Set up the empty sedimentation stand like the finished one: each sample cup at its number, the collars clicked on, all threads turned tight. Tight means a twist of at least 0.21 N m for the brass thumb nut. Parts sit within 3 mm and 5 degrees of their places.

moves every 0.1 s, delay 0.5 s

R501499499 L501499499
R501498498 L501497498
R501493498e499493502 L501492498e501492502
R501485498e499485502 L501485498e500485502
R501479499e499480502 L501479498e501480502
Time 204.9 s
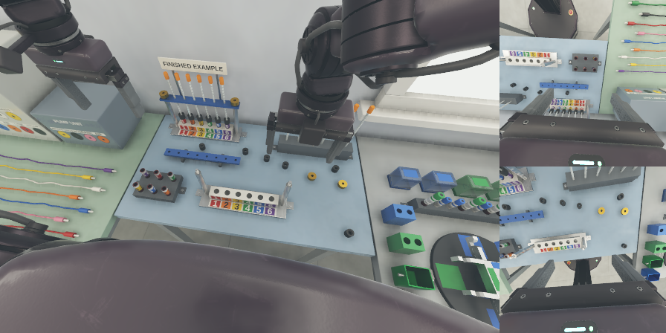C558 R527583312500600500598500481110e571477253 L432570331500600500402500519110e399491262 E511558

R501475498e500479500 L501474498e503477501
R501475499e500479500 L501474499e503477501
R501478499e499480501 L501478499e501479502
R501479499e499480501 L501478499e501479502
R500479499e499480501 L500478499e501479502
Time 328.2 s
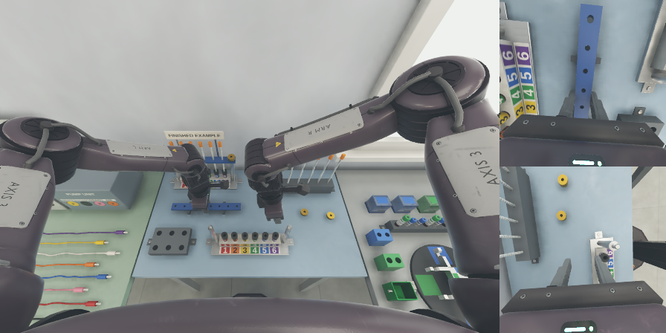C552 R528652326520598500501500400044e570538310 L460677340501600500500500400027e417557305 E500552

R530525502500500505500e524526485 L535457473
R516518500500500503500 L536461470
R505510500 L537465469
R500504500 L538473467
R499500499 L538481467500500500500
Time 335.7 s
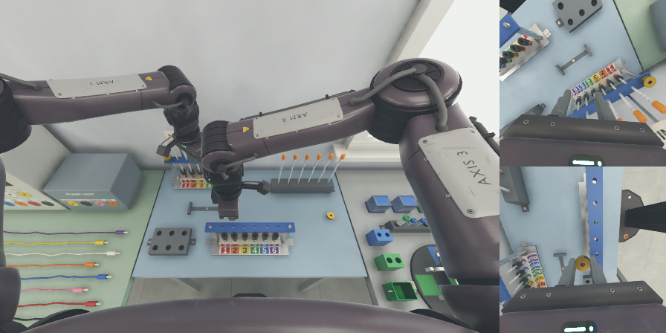C552 R483636313500600500500500400026e548538310 L457633357501600500415501552045e413539303 E500552

hold
hold
R501499499
hold
hold
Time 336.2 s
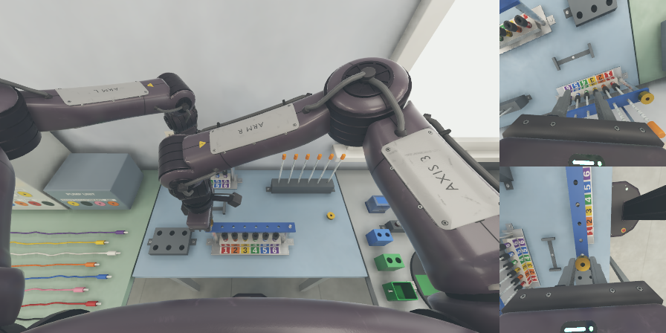C552 R472637308500600500501500400026e540538309 L456636358501600500409500542045e413541303 E500552

R503499499 L502499499
R504499499 L503499498
L503499498
hold
hold
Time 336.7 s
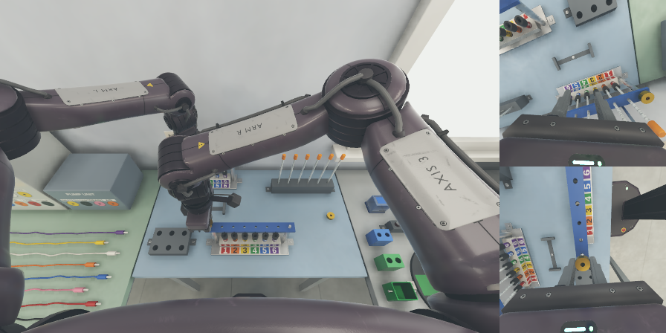C552 R472638308500600500501500400026e540538309 L456636358501600500409500542045e413541303 E500552

hold
hold
hold
R501503499
R501507499
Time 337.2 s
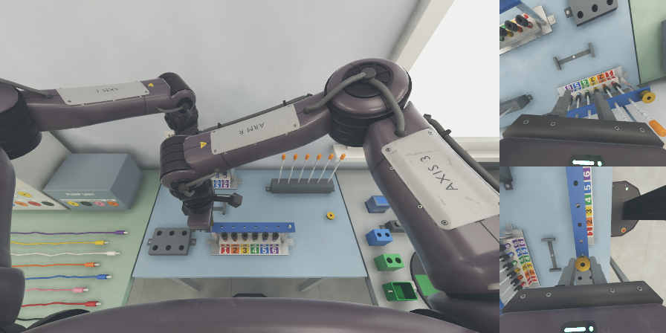C552 R472638308500600500501500400026e540538309 L457636358501600500409500542045e413541303 E500552

R500509499
R500508499
R501506499
R502504499
hold
hold
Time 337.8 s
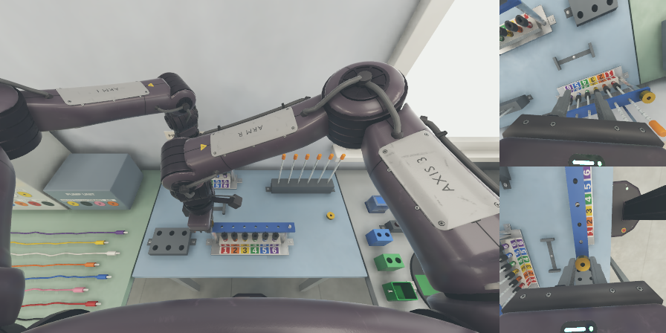C552 R472640308500600500500500400026e539540309 L457636358501600500409500542045e413541303 E500552

R501500498500511500500
R501501498500524500500
R501501498500537500500
R501501498500545500500
R501501498500540500500e501505501
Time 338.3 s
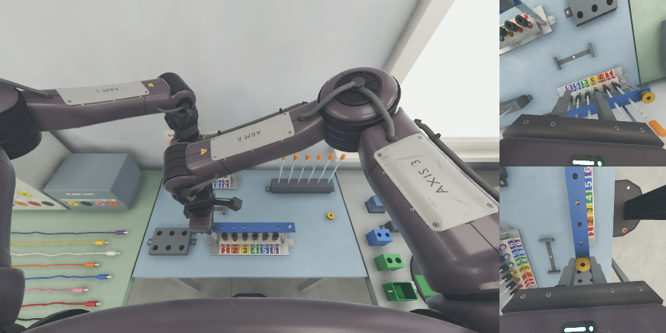C552 R472642308500600500501500400026e539541309 L457636358501600500409500542045e413541303 E500552

R501501498500529500511e499499500
R501501498500516500500
hold
hold
hold
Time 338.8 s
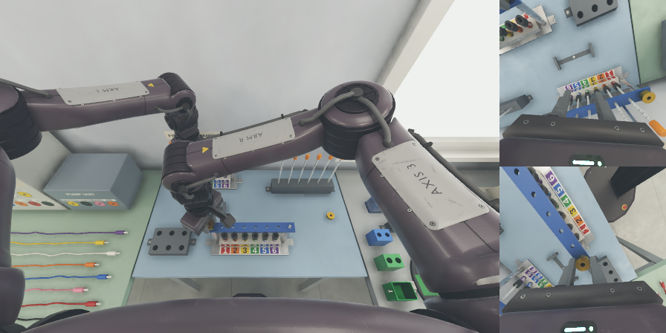C552 R472643308500600500445500416026e540546310 L457636358501600500409500542045e413541303 E500552

R502494498
R502488499500500500507e502490500
R506481500e503479499
R513476502500498500500e512474500
R526477506500495500500e525478502
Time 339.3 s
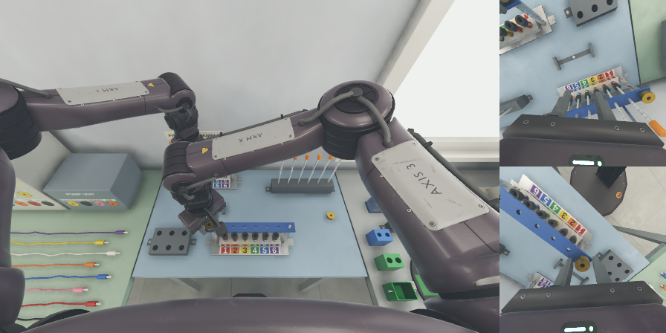C552 R472643308500600500430500429037e540546310 L457636358501600500409500542045e413541303 E500552

R540482509500492500500e539484503 L502499497
R553488512500490500500e549486501 L504498492
R561494514500489500500 L507497484
R562501514500488500500 L511494469
R561507513500488500500 L515491455e490490493
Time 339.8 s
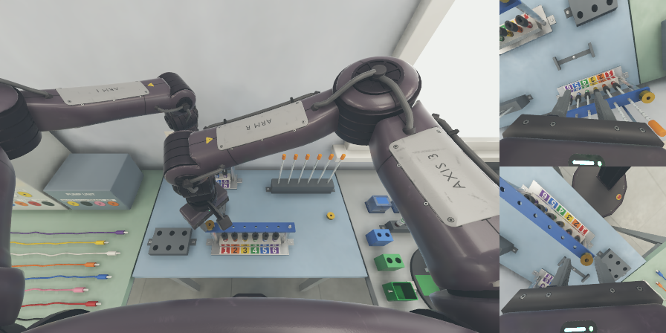C552 R476634309500600500432500427044e543538310 L457636358501600500409500542045e413541304 E500552

R560513512500488500500 L517490445e491484492
R560517513500488500500e547509486 L518489438e490490492
R561520513500488499500 L518490437499500500500e492498494
R560521513500488499500 L517492441e498493497
R558523513500488500500 L513498451e505490500
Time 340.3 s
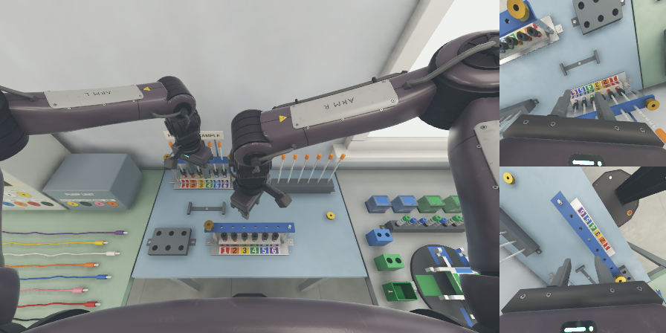C552 R509632317500600500449500414044e575530307 L461634345500600500409500542045e408538300 E500552

R557526512500488500500e534517481 L510504462e505495502
R555530511501488500500e534530479 L506506478
R553533510500488500500e530534479 L503506490
R551535509500488499500e522531482 L501504496e501503502
R548535508501488499500e513524487
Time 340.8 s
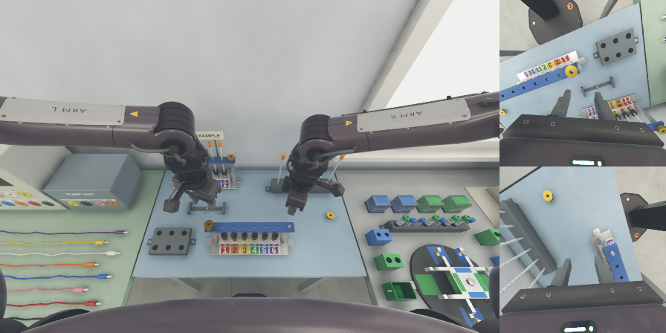C552 R542643325500600500470500404044e599534299 L470630314500600500409500542045e404533297 E500552

R540531506501490500500e508520491
R529525505500492500500e504518494
R516517502e499512500
R507510500501498500500e498505502
R501504500
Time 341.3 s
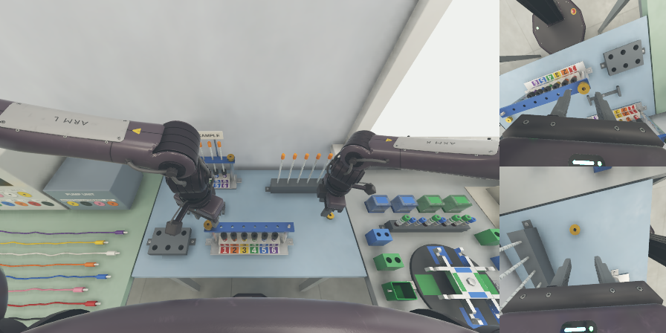C552 R571662331500600500492500400044e613550288 L472633308500600500409500542045e405534298 E500552

hold
hold
hold
hold
R498499499 L499500499
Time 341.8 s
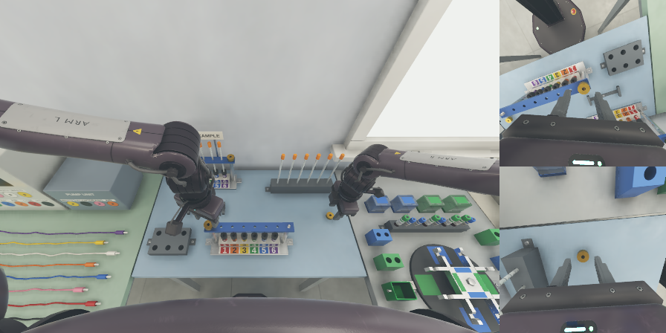C552 R580671333499600500500500400044e615555286 L472633308500600500409500542045e405534298 E500552

R497499499 L498500499
R497499499
L498500499
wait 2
R499504499
R498510498
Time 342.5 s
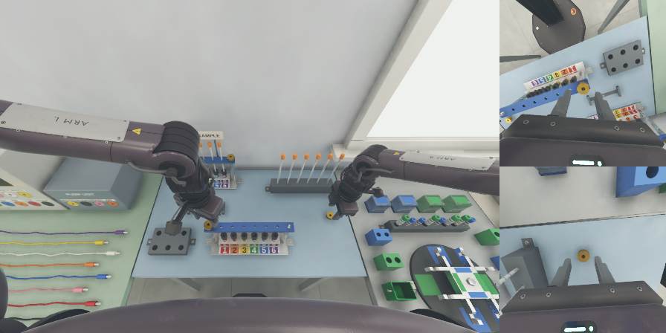C552 R579671333500600500500500400044e615555286 L471633309500600500409500542045e405534298 E500552

R498516498
R499520498500500499500
R499516499
R499508499500500500472
R499502499
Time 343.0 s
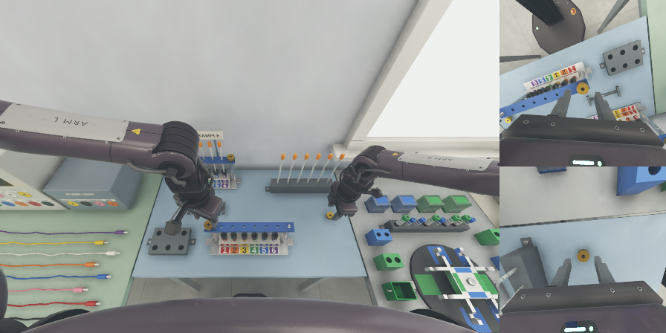C552 R579673333499600500500500400044e614556287 L471633309500600500409500542045e404534298 E500552

R499500498
hold
hold
hold
R499498499
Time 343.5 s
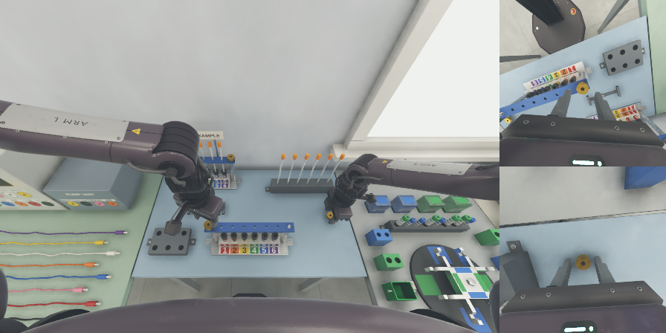C552 R579680333500600500500500400038e611560289 L471633309500600500409500542045e404534298 E500552

R497494498500498500500
R493487496500495500500
R486477493500489500500
R479466491500484500500
R472458487500480500500
R466453484500477500500
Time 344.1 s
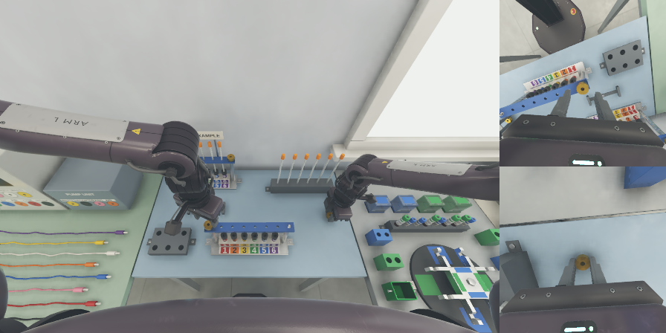C552 R578680332500600500502500400025e612559288 L471633309500600500409500542045e404534298 E500552

R464453482500475499500
R462456480499475499500e490478510
R460459478499475500500e487479512
R458461476499475500500e484481514
R458468476500475500500e479484517
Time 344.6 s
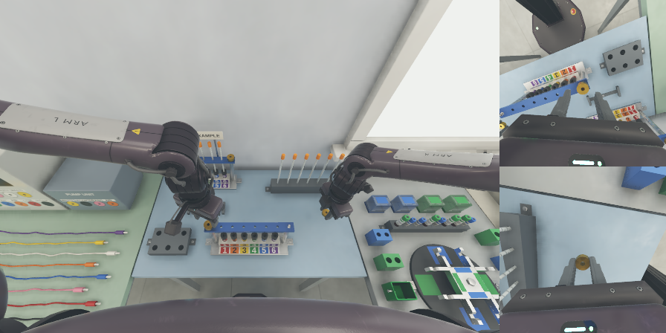C552 R565661327500600500533501406025e614550287 L471633309500600500409500542045e404534298 E500552

R459477476500477500500e474488519
R464488480500482500500e476493518
R472498485499486500500e478498516
R483503491499492501500
R493504495500497501500
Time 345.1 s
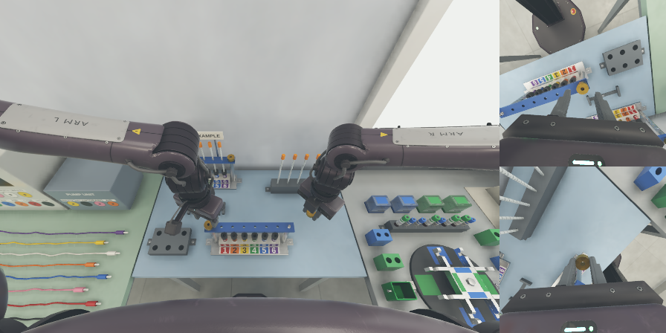C552 R546641317500600500570500428025e609541292 L471633309500600500409500542045e405534298 E500552

hold
hold
R500500499500500500500
R500500499
hold
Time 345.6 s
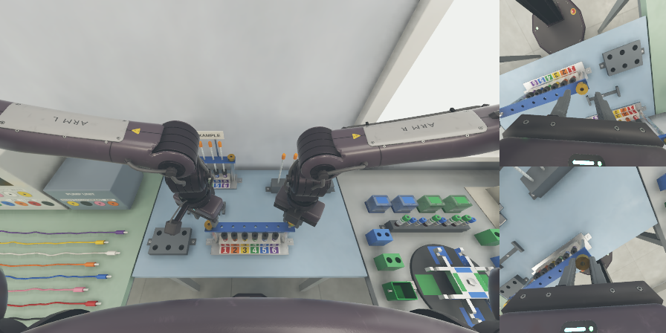C552 R532637309500600500586500450025e598537300 L471633309500600500409500542045e405534298 E500552

R500499499
hold
hold
hold
hold
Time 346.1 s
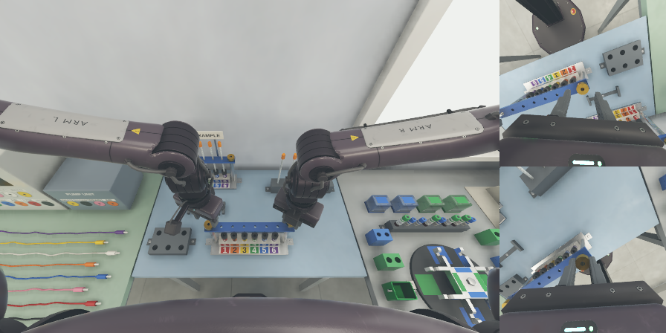C552 R531638308500600500587500450025e598538300 L471633309500600500409500542045e405534298 E500552

R501500499
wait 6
R500502498
R500506498
R499508498
R499508498
R500506498
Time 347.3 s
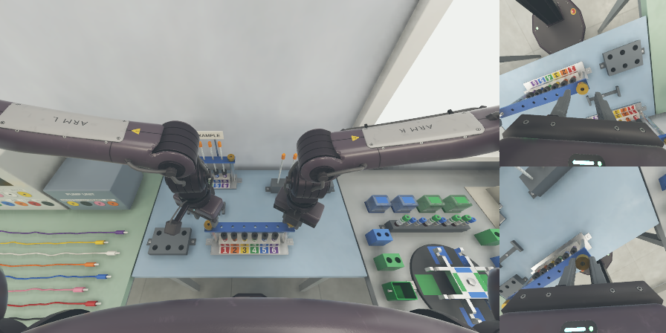C552 R532638309500600500587500450025e598538300 L471633309500600500409500542045e405534298 E500552

R500504499
hold
hold
hold
L500505498
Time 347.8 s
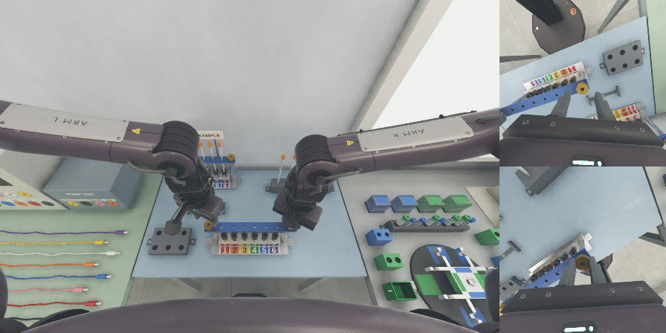C552 R531642308500600500587500450025e597540301 L471633309500600500409500542045e405534298 E500552

L500511498
L500517498
L500521498
L500518497
L500511498500500500471
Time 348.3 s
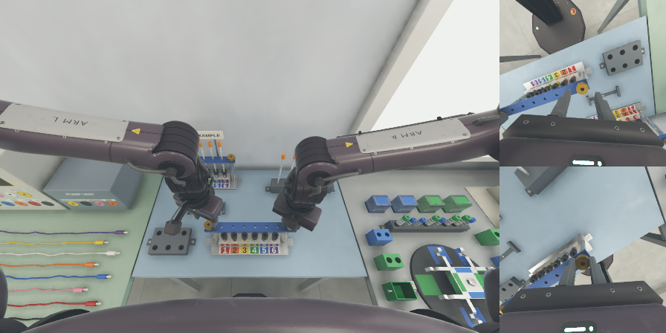C552 R531642308500600500587500450025e597541301 L471634308500600500409500542045e405534298 E500552

L501505499
hold
L500499498
hold
hold
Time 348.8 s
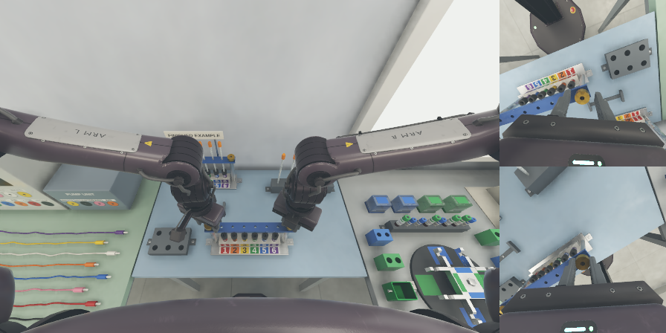C552 R531642308500600500587500450025e597541301 L471643308500600499409500542045e406539300 E500552

R501499498500501500500 L500499498500501500500
R501500498500509500500 L500499498500508500500
R501500498500519499500 L500499498500518500500e505494502
R501501498500533500500 L500499498500533500500
R501501499500545500500 L500499498501545500500
R501502499500551499500 L500499498501551500500e505490501
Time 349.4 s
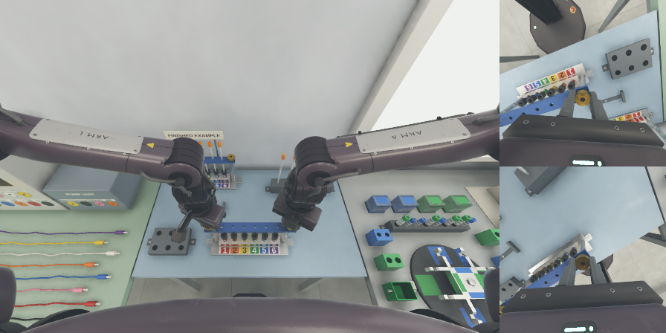C552 R531642308500600500587500450025e597540301 L471643308500600499409501542027e406540300 E500552

R501501498500552500500 L500499498500552500500
R501501498500553500500 L500499498500553500500
R501501498500553500500e500507500 L500499498500553500500e507489501
R501501498500554500500e498499501 L500499498500553500500e503496501
R502501498500554500500e498497501 L500499498500553500500
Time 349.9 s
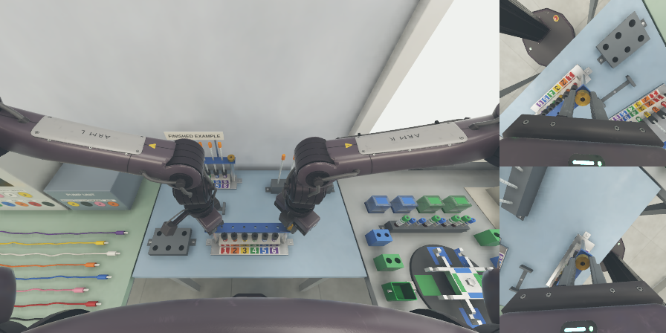C552 R531643308500600500554500416025e598543300 L471644308500600500438500579027e408538300 E500552

R502501497500553500500 L500499498500552500500
R502501497500553500500 L500499498500552500500e499503500
R501501497500553500500e498498501 L500498498500553500500
R501501497500553500500e497495502 L500498498500553500500e500500500
R501501497500553500500 L500498498500552500500e498505500
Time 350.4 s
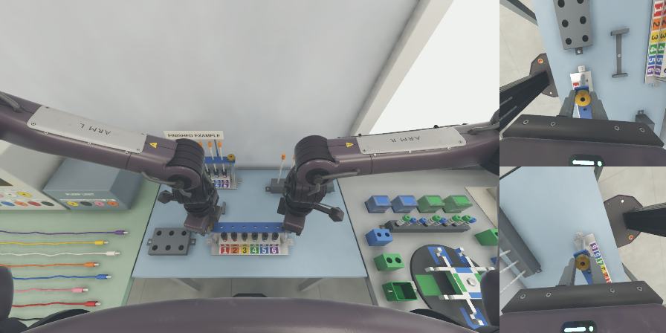C552 R531643308500600500450500413025e599546300 L471644308500600500542500591027e411533301 E500552

R501501496500553500500e500504500 L500498497500552499500
R501501496500553500500e498497501 L500498497500553499500e498500499
R501501496500553500500e498499502 L499498497500553500500e497503499
R500501496500553500500e500507500 L499498497500552500500
R500501496500554500500e500502500 L499498498500553500500e501498500
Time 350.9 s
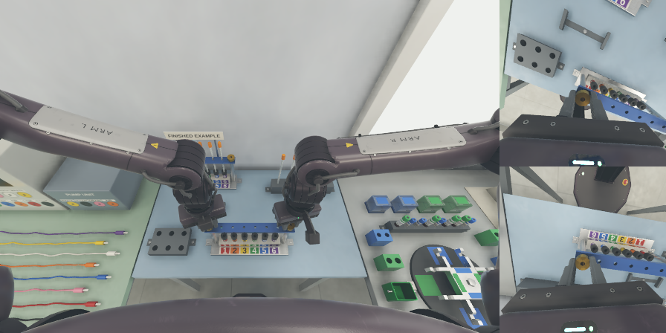C552 R531643309500600500401500485025e599546300 L471644308500600500597500523027e411532301 E500552

R500501496500553500500e498497501 L499498498500553500500e499501500
R500501496500553500500e501500500 L499498498500552500500
R500501497500553500500e501506499 L499498498500553500500e499502500
R499501497500553500500e499499501 L499498498500553500500
R499501497500553500500 L499498498500552500500
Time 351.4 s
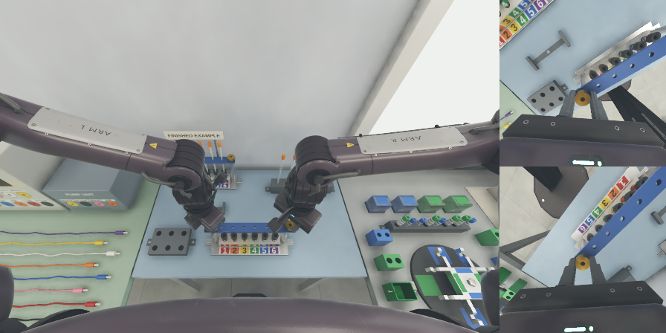C552 R532642308500600500434500575025e599546299 L471644308500600500572500431027e410533300 E500552

R499501497500553500500e500504500 L499498498500552500500e500501500
R499501497500553500500 L499498498500552500500
R499501498500550500500 L499498498500550500500
R499501498501538500500e501506500 L499498498500539500500
R500501498501525500512 L499498498500525500510
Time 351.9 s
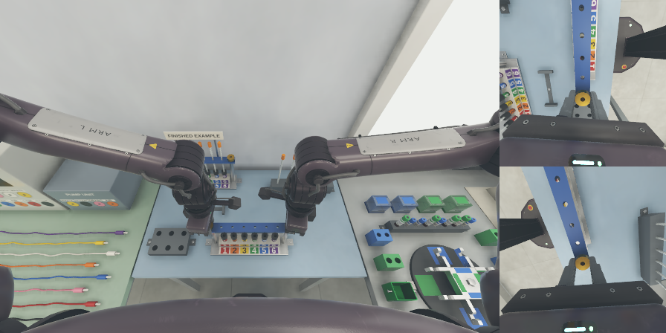C552 R532643308500600500538500593025e599546300 L471644308500600500471500404027e411532301 E500552

R500501498500513500500 L499498498500512500500
R500501498500505500500 L499498498500504500500
hold
hold
hold
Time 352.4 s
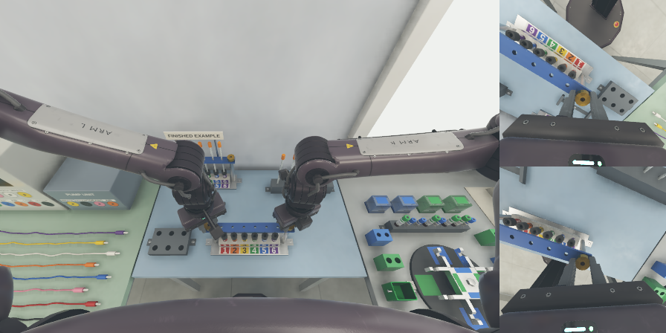C552 R531643308500600500594500533025e599550299 L471645308500600500409500459027e412531301 E500552

R500499500500498500500 L500500500500498500500
R500499500500491500500 L500500500500491500500
R500499500500481500500 L500499499500481500500
R499499499500467500500e496495502 L500499499500467500500
R499499499500455500500 L500499499500455500500
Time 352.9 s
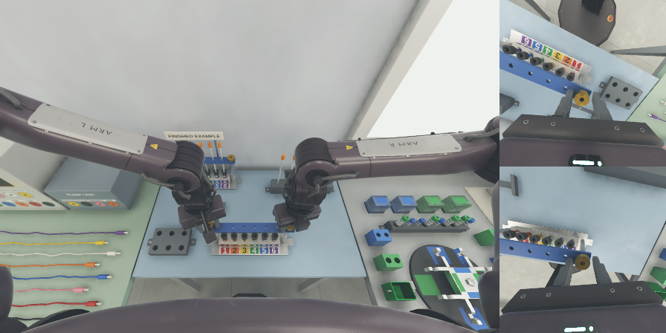C552 R532644308500600500597500526037e600550300 L471644308500600500406500466037e412531301 E500552

R499499499500450500500e497492502 L500499499500450500500
R500499499500448500500 L500500499500448500500
R500500499500447500500e497491502 L500500499500447500500
R500500499500448500500 L500499499500448500500
R500499499500448500500 L500499499500448500500
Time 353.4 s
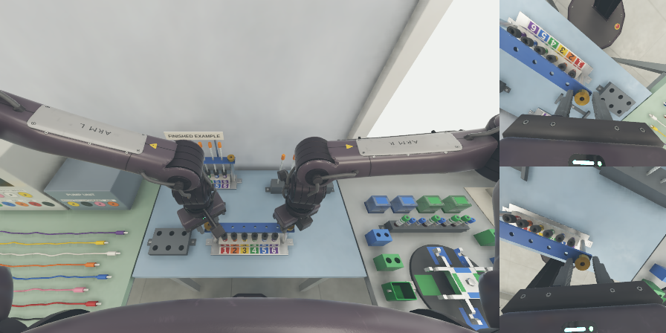C552 R531643308500600500585500553037e599548300 L471644308500600500420500440037e410532301 E500552

R500499499500447500500e495491502 L500500499500447501500
R500499499500447500500 L500500498500447501500
R500500499500448500500 L500500498500448500500
R500500499500448500500e496490501 L500499499500448500500e498507500
R500499499500447501500 L500499500500447500500
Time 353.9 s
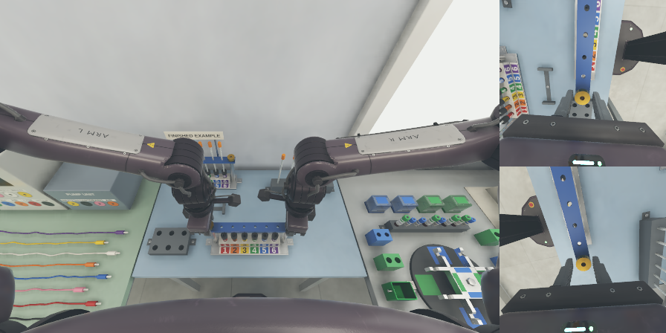C552 R531643308500600499493501600037e597543301 L471643308500600500516500401037e406540300 E500552

R501499499500447500500 L500499499501447500500
R500499499500448500500e495489501 L500500499501448501500
R500499499500448500500 L500500499500448500500e500505500
R500499499500447500500 L500499499500447500500
R500500499500447500500 L500499499500447500500e502498501
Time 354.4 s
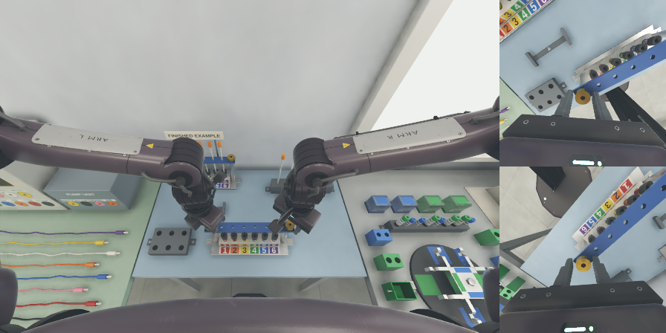C552 R531643308500600500418501557037e595539302 L471644308500600499587500451037e405544300 E500552

R500500499500448500500e500500500 L501500499500448500500
R500499499500448500500 L501500499500448500500e500501500
R501499498500447500500 L500500498500447500500
R500499499500447500500e502503500 L500498499500447500500e502496501
R500500499500448500500 L500499498500447500500
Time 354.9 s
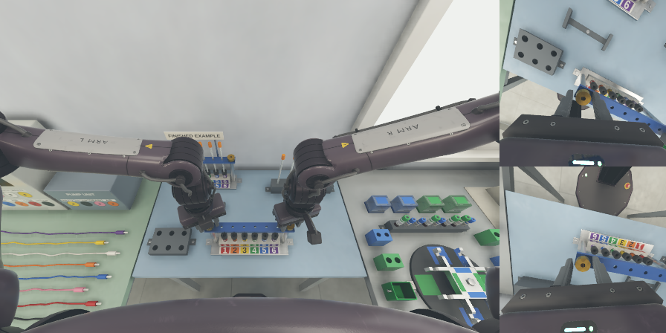C552 R532644308501600500413500451037e592532302 L471644308500600500583500556037e404547299 E500552

R500500499500448500500e500500500 L501499499500448500500e500503500
R500499499500447500500e501503500 L500500499500448500500e502499501
R500499499500448500500 L499499500500448500500e502495501
R500500499500451500500 L500499499500451500500
R500500499500462500500 L500500498500462500500
